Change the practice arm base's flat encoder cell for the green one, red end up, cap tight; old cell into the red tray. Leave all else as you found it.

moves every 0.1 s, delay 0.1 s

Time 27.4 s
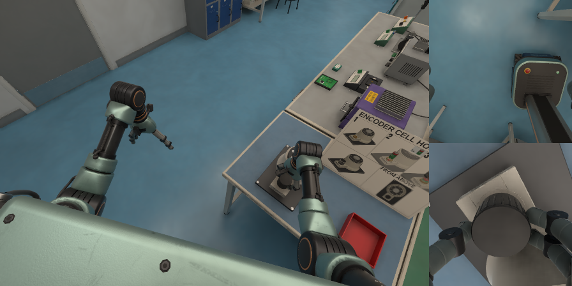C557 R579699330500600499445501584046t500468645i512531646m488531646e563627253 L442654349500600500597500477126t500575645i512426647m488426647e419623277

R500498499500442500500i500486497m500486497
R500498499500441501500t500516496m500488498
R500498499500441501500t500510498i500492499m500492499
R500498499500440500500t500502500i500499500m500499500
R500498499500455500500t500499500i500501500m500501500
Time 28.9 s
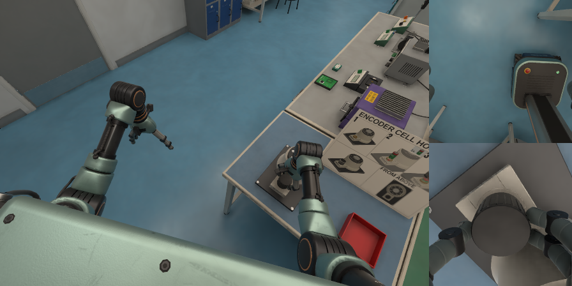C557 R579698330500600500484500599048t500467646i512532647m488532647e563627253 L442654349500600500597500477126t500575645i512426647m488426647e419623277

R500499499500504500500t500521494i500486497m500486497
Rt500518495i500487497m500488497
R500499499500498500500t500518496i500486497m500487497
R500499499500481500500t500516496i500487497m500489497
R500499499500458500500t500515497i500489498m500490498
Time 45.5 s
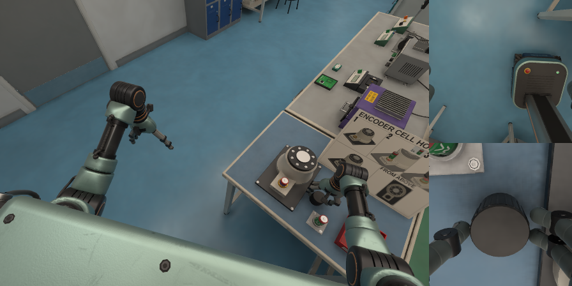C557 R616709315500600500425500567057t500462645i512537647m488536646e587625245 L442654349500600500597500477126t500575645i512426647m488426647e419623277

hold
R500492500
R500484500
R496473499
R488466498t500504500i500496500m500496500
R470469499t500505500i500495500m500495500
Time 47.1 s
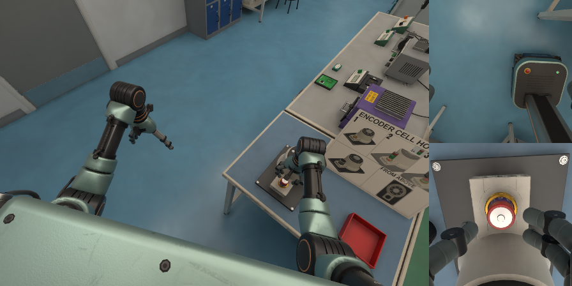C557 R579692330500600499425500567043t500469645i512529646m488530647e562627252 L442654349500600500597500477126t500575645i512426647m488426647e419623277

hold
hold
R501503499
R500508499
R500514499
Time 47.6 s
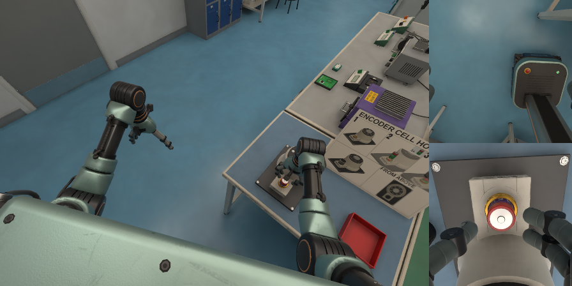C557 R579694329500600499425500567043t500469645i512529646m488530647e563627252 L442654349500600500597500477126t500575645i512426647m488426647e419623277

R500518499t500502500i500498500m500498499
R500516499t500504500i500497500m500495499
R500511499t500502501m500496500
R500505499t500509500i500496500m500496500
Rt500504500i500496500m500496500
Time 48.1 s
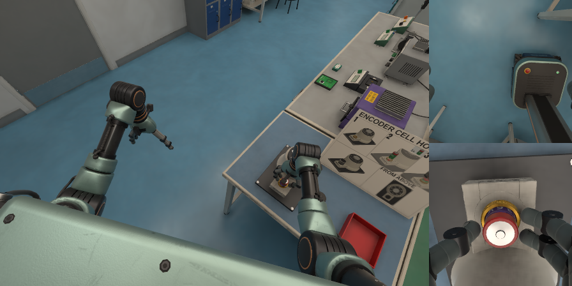C557 R579701329500600499425500567035t500473646i512526646m488525646e563626253 L442654349500600500597500477126t500575645i512426647m488426647e419623277

Rt500505500i500496500m500495500
Rt500499500i500496500m500495500
Ri500496500
Rt500506498m500496499
Rt500516495i500492498m500491497
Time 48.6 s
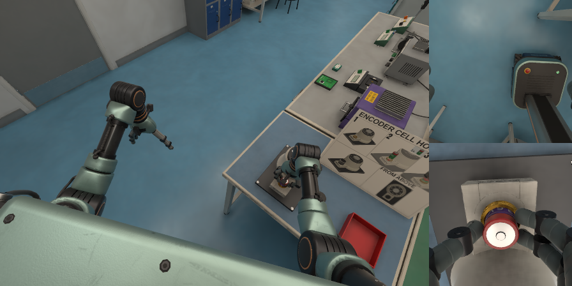C557 R579701330500600500425500567028t500476645i512521646m488521647e563626253 L442654349500600500597500477126t500575645i512426647m488426647e419623277

R500498499m500491497
R500492499i500491497m500489496
R500485500t500514495i500490496m500487495
R500476500t500515495i500489496m500486495
R501469498
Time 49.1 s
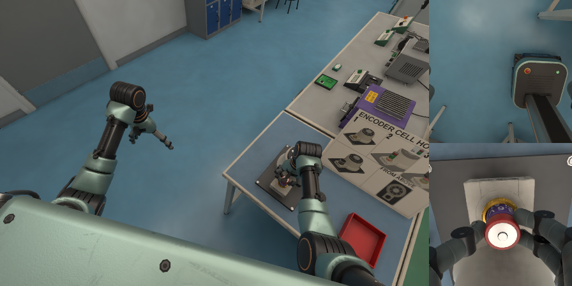C557 R579696330500600500425500567024t500479645i512520646m488521646e563627252 L442654349500600500597500477126t500575645i512426647m488426647e419623277

R508470492t500517494i500489496m500486495
R518477484t500518493i500488496m500484495
R531487472
R540495463
R546499458t500517494m500485495
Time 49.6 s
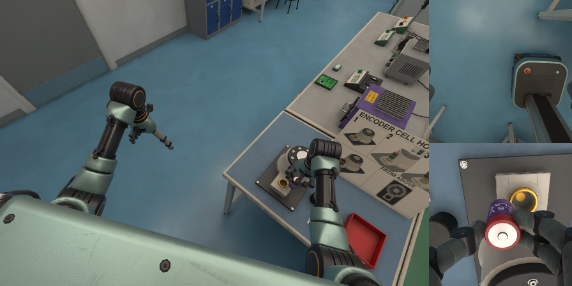C557 R590686319500600500425500567024t500479645i512520646m488521646e571630242 L442654348501600500597500477126t500575645i512426647m488426647e419623277

R546499459t500516494i500489496
R546499458m500486495
R545499459
R545499459t500515495i500489497
R546500459
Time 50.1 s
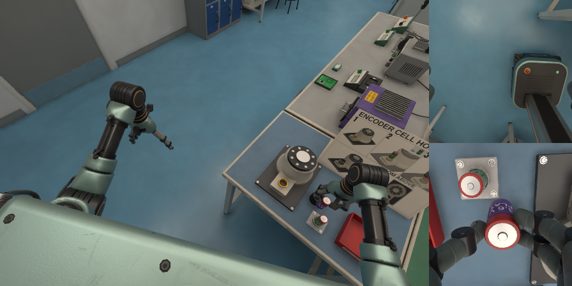C557 R614686299500600500425500567024t500479645i512520646m488521646e594626221 L442654349500600500597500477126t500575645i512426647m488426647e419623277

R544503459
R544506459
R540509463t500515495i500491497m500487496
R534510469t500514495
R524508477m500488496
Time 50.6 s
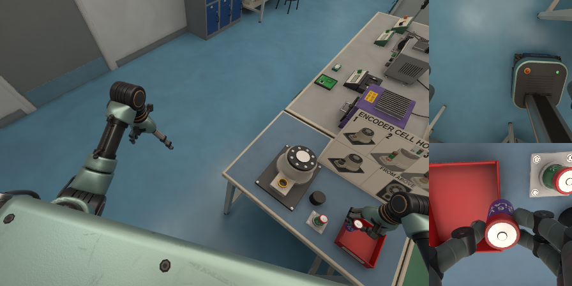C557 R635690280500600500425500567024t500479645i512519646m488521646e612613206 L442654349500600500597500477126t500575645i512426647m488426647e419623278

R515505485t500513495
R506501494i500492497
hold
R499499499
hold
hold
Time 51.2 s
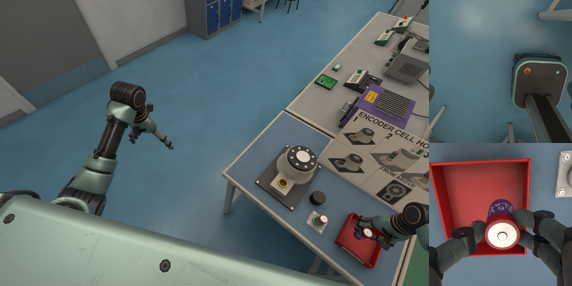C557 R639692276500600500425500567024t500479645i512520646m488521646e614611204 L442654349500600500597500477126t500575645i512426647m488426647e419623278

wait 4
R498503499
R498508499
R499516499
R500522500
R499521500
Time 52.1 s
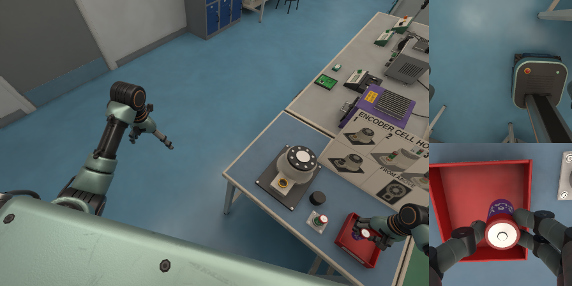C557 R639697276500600500425500567024t500479645i512520646m488521646e610615207 L442654349500600500597500477126t500575645i512426647m488426647e419623278

R499516500
R499510499
R499507499t500511497i500493498m500490497
Rt500504499i500498499m500497499
R500500499t500499500i500501500m500501500
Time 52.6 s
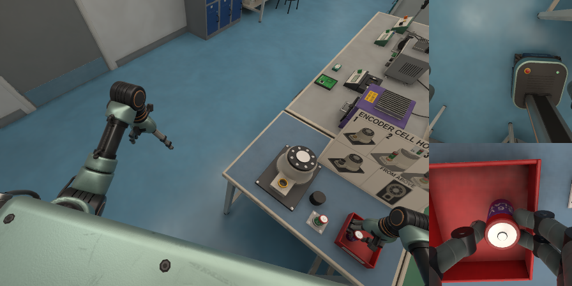C557 R639705276500600500425500567025t500478645i512520646m488521646e607618209 L442654349500600500597500477126t500575645i512426647m488426647e419623277

Rt500498500i500502500m500502500
Rt500497500i500503500m500503500
Rt500496500i500504500m500504500
Rt500493500i500508500m500507500
hold
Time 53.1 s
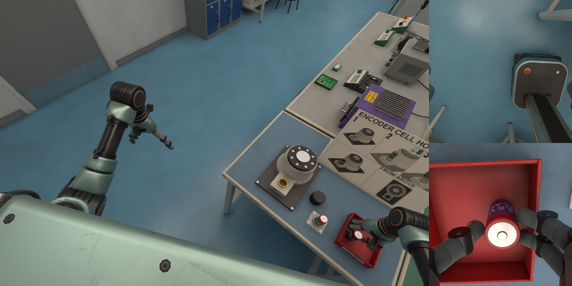C557 R639705276500600500425500567034t500474646i512524646m488525647e608617209 L442654349500600500597500477126t500575645i512426647m488426647e419623277

hold
hold
hold
hold
R499494499
R499487499
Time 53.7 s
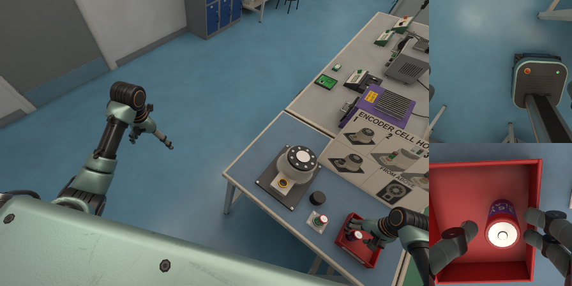C557 R639704276500600500425500567044t500469646i512530646m488530647e608617209 L442654349500600500597500477126t500575645i512426647m488426647e419623277

R499478500
R495474502
R484479509
R469489516
R458498524
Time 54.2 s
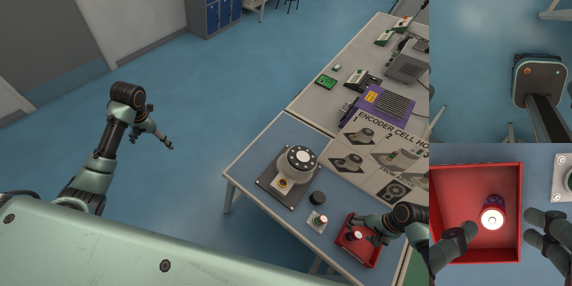C557 R633695280500600500425500567044t500469646i512530646m488530647e608616207 L442654349500600500597500477126t500575645i512426647m488426647e419623278

R453501527
R456502525
R464502520
R475502513
R485501508
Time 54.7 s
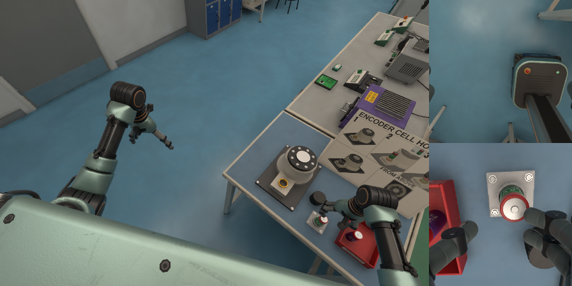C557 R614696291500600500425500567044t500469646i512530646m488530647e595626214 L442654349500600500597500477126t500575645i512426647m488426647e419623277

R493500503
hold
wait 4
R501500499
hold
hold
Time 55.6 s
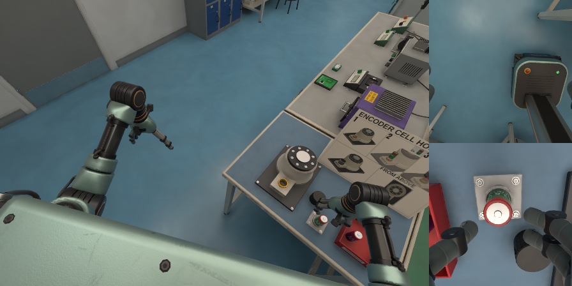C557 R612696292500600500425500567044t500469646i512530646m488530647e591628216 L442654349500600500597500477126t500575645i512426647m488426647e419623277

hold
R499502496
R498506494
R498512494
R498517497t500502500i500497501m500497500
R499516499t500505499i500497500m500496499
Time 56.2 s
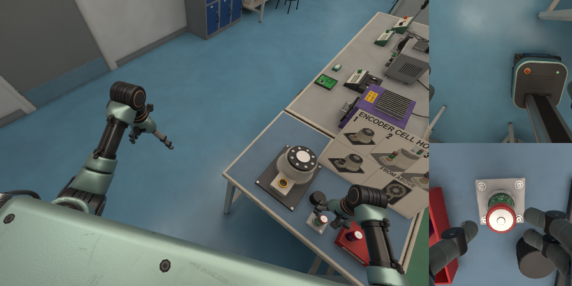C557 R611700291500600500425500567044t500469646i512530646m488530647e589628216 L442654349500600500597500477126t500575645i512426647m488426647e419623277

R499512500t500504500i500498500m500497500
R500505499t500505500i500495500m500495500
Rt500504500
Rt500505500i500495500m500495500
Rt500505500i500495500m500495500
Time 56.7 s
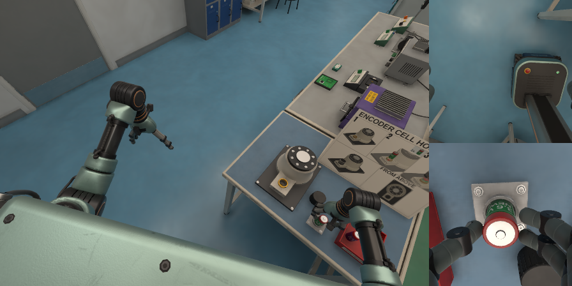C557 R611705291500600500425500567031t500476645i512524647m488524646e588629217 L442654349500600500597500477126t500575645i512426647m488426647e419623277

Rt500501500i500499500m500499500
Rt500511496i500491498m500492498
Rt500521491i500484495m500484495
R500498499t500523490i500483494m500483494
R500492499t500521491i500483494m500483494
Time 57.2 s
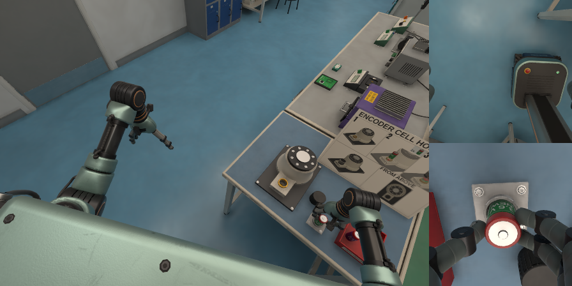C557 R611705291500600500425500567024t500480645i512521646m488521646e588629216 L442654349500600500597500477126t500575645i512426647m488426647e419623277

R500484499t500519492i500484494m500484494
R499471500t500518493i500485495m500485495
R497464503t500517494m500486495
R487469516502500503500t500516494i500486495
R476480529504500505500m500487496
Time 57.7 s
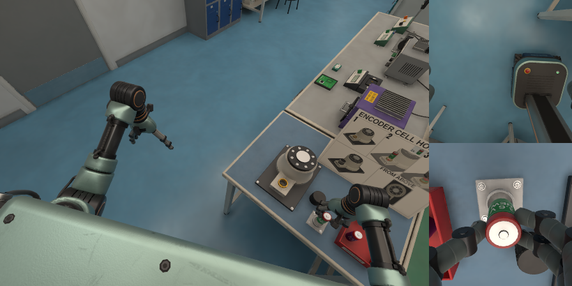C557 R610693292500600500425500567024t500480645i512521646m488520646e591628216 L442654349500600500597500477126t500575645i512426647m488426647e419623278

R466490541506500507500t500516494i500487496
R461495547507500508500t500515494m500488496
R461497548507500508500
R462498547508500508500t500515495i500488496
R469500537506500506500
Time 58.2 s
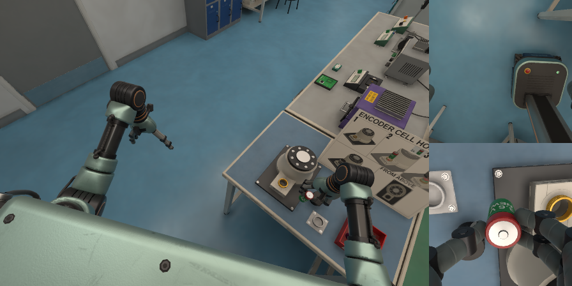C557 R592689315487599511427483566024t500480645i512521646m488521646e578631233 L442654349500600500597500477126t500575645i512426647m488426647e419623277

R475501528505500505500
R483503519504500503500
R489504513503500502500
R495503506t500514495i500489496m500489496
Rt500513495
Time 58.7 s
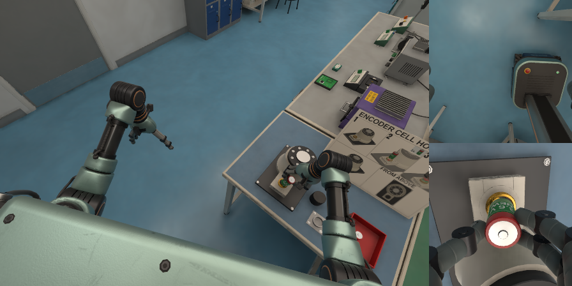C557 R581691327480596518428473564024t500480645i512521646m488520646e573630240 L442654349500600500597500477126t500575645i512426647m488426647e419623277

Rm500490497
Ri500489497
Rt500514495m500489497
hold
R500500499
R500503499
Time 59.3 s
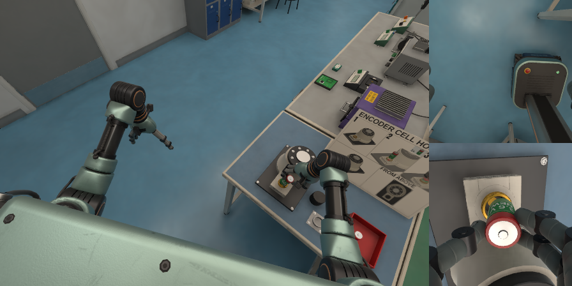C557 R581691328480596518428473564024t500479645i512521646m488521646e573630240 L442654349500600500597500477126t500575645i512426647m488426647e419623277

R500504499
R501503498t500513496m500490497
R502501497
R503500496
R503499496t500512496i500490497
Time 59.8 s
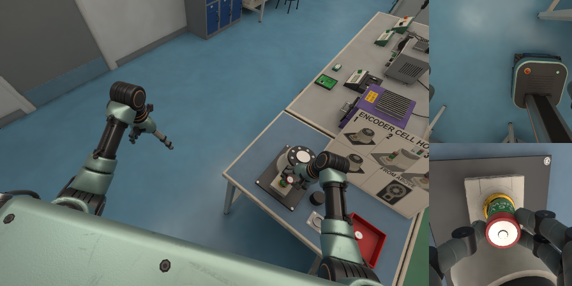C557 R582693327480596518428473564024t500479645i512521646m488521646e573630239 L442654349500600500597500477126t500575645i512426647m488426647e419623277

R501500498498500498500t500511496m500491497
R499501500496500496500i500491497
R497502502494500494500m500492497
R496502502494500493500
R495502502494500493500
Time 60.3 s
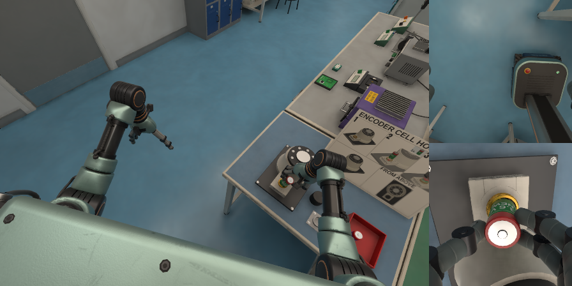C557 R582694327485598513427480565025t500479645i512521646m488521646e571630242 L442654349500600500597500477126t500575645i512426647m488426647e419623277

R496502502494500493500t500512496i500490497m500490498
R497502502495500494500t500513495m500490497
R497503502496500495500
R497504501496500496500
R497504501497500497500
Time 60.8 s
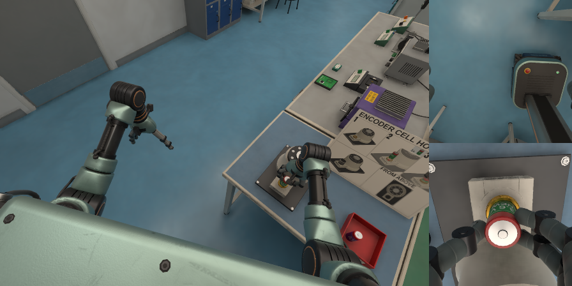C557 R580696329497600503425495566024t500479645i512521646m488521646e564628250 L442654349500600500597500477126t500575645i512426647m488426647e419623277

R498504500499500498500
R499504500500500499500
R500504499
R500505499
R500505499
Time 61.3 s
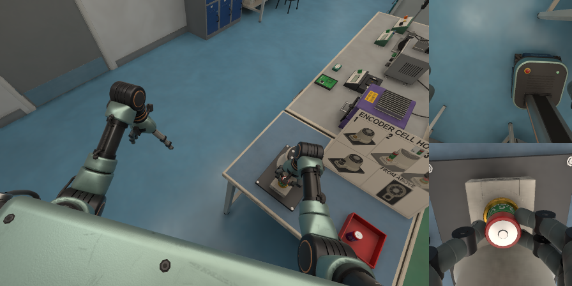C557 R579698329499600501425499566024t500479645i512521646m488521646e563627251 L442654349500600500597500477126t500575645i512426647m488426647e419623277

R500504499
R500504499
R500504498t500507498i500494499m500495499
Rt500501500i500499500m500499500
R500500498t500499500i500501500m500501500
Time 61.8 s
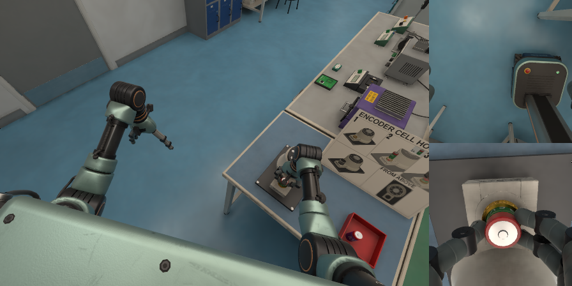C557 R579701329499600501425499566025t500479645i512521646m488521646e564627252 L442654349500600500597500477126t500575645i512426647m488426647e419623277

Rt500497500i500503500m500502500
Rt500497500i500504500m500504500
Rt500495500i500505500m500505500
Ri500503500
Rm500502500
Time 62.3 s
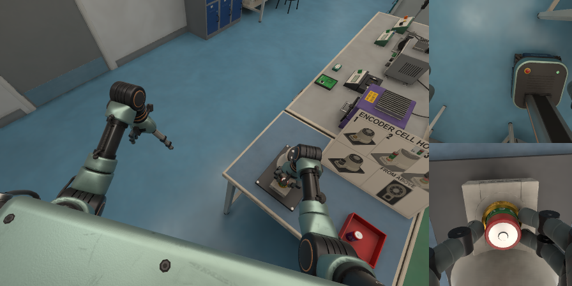C557 R579701329499600501425499566033t500475646i512526647m488525647e564627252 L442654349500600500597500477126t500575645i512426647m488426647e419623277

hold
hold
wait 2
R500491499t500493500i500507500m500507500
R501483499t500486500i500514500m500514500
R503474496499500499500t500487500
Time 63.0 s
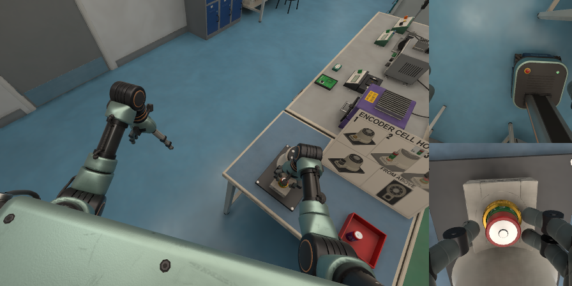C557 R579698329499600501425499566050t500466646i512533647m488533647e563627251 L442654349500600500597500477126t500575645i512426647m488426647e419623277

R509471491
R524480478
R540496467
R553507467
R559512474
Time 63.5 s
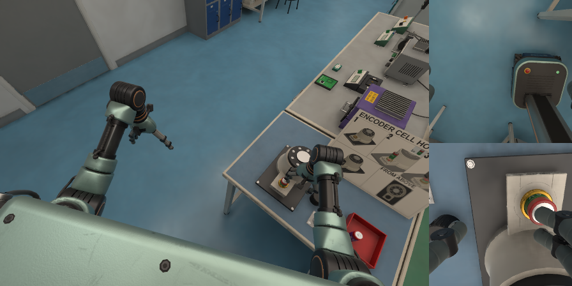C557 R591691320500600500425500566065t500458646i512541647m488541647e570630244 L442654349501600500597500477126t500575645i512426647m488426647e419623277

R559515484
R551517494
R534517499
R515516499
R504509498
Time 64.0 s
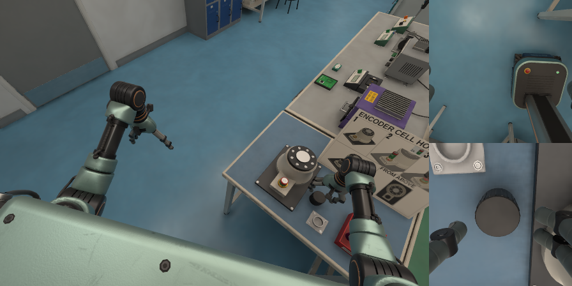C557 R615701315499600500425500567066t500458646i512541647m488541647e588626241 L442654349500600500597500477126t500575645i512426647m488426647e419623277

hold
hold
hold
R499507500
R499514500
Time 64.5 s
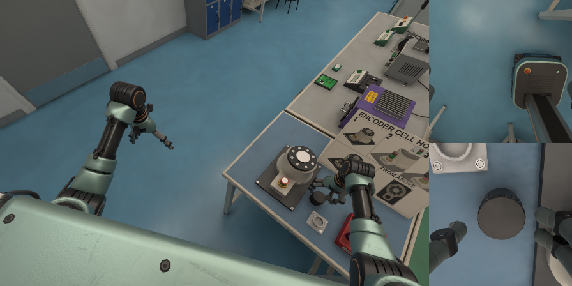C557 R616703315500600500425500566066t500458646i512541647m488541647e588626242 L442654349500600500597500477126t500575645i512426647m488426647e419623277

R499517499t500505500i500496500m500496500
R500515498t500503500i500497500m500497500
R499509498t500510500i500490500m500490500
R499503499500500500500t500512498i500491499m500491499
Rt500503500i500497500m500498500
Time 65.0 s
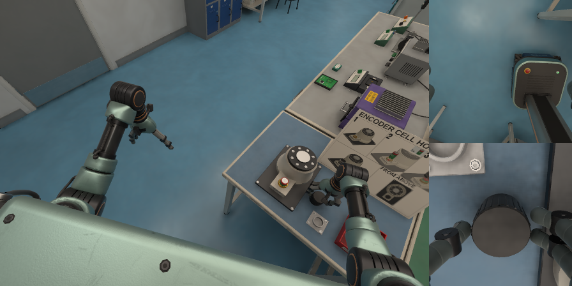C557 R616709314500600500425500566049t500467645i512533647m488533647e587625244 L442654349500600500597500477126t500575645i512426647m488426647e419623277

R500499499t500504499i500497499m500497499
Rt500513497i500490498m500489498
Rt500523493i500483496m500482496
Rt500522493i500482496m500482496
R500498499t500521494i500483496
R500492499t500518495i500485497m500485497
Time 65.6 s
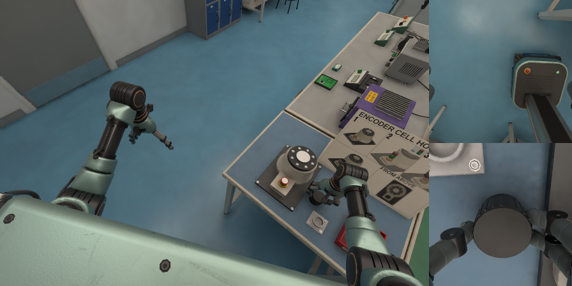C557 R616709314500600500425500566045t500469645i512531646m488532646e587625245 L442654349500600500597500477126t500575645i512426647m488426647e419623277

R500483499t500517496i500486497m500486497
R499469499t500515497i500487498m500487498
R495459499i500488498m500488498
R481458500t500514497i500489498
R464466500500499500500i500490498m500489498
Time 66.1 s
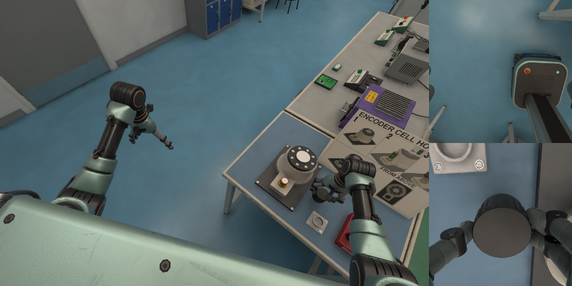C557 R614696315500600500425500566046t500469645i512531646m488532646e587627239 L442654349500600500597500477126t500575645i512426647m488426647e419623277

R449475507500493500500t500512497m500490498
R442484515499485500500i500491498m500491498
R443490525499476500500t500511497
R449493531500468500500
R462499528500464501500i500492499
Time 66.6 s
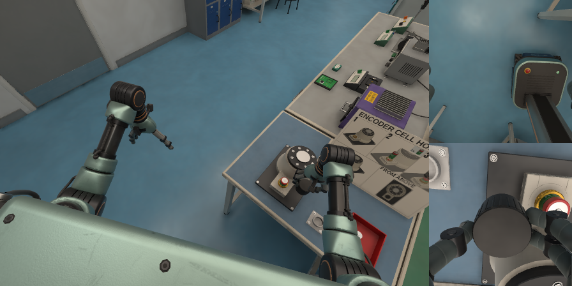C557 R591686320500600500414501551046t500468645i512531646m488532646e571630243 L442654349500600500597500477126t500575645i512426647m488426647e419623277

R475506520500464501500t500512497i500491498
R489515509500465500500
R497520502501466500500
R501519499501471500500
R501513499500480500500
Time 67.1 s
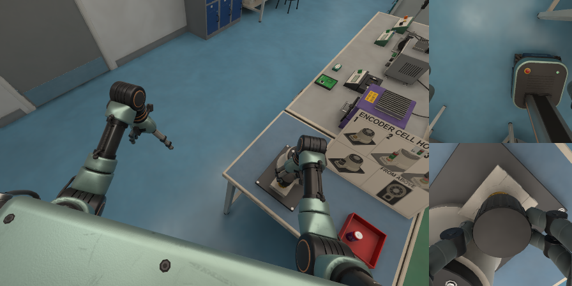C557 R579693330500600500401500483046t500468645i512531646m488532646e562627252 L442654349500600500597500477126t500575645i512426647m488426647e419623277

R501506499500490500500
hold
hold
R500499498
hold
